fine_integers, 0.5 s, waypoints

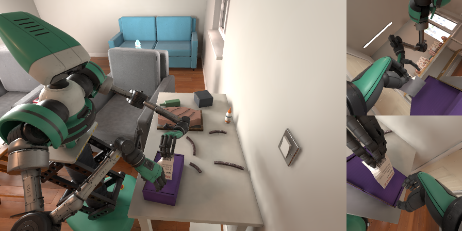R 439 -210 134, -14 2 -99, 98 -14 -14, 45, tips 15 17 125, 21 77 125, 4 77 125, -12 78 122, -27 80 109. L 476 -91 156, -17 -85 -51, 43 40 -81, 0, tips 15 -44 124, 21 -53 125, 4 -52 125, -12 -49 121, -27 -51 110. Base. Camera 567 -642 803, -7 79 -61, 100 7 -2
43868,-20977,13412,-22912,-19798,1388,4536,1530,1657,12461,2120,7711,12539,408,7674,12478,-1212,7793,12170,-2719,7974,10922,47650,-9149,15566,7108,25654,-15203,0,1507,-4385,12361,2141,-5295,12492,359,-5229,12457,-1213,-4921,12058,-2703,-5105,10968,0,0,0

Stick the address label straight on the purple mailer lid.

43958,-20172,13122,-22911,-19797,1387,4597,1541,1579,12474,2115,7762,12603,409,7682,12474,-1215,7809,12167,-2721,8009,10919,47217,-10078,14808,7203,25769,-15040,0,1995,-5259,12022,2026,-4327,12094,404,-4922,12284,-1211,-4923,12055,-2709,-5099,10968,-11,-2,1
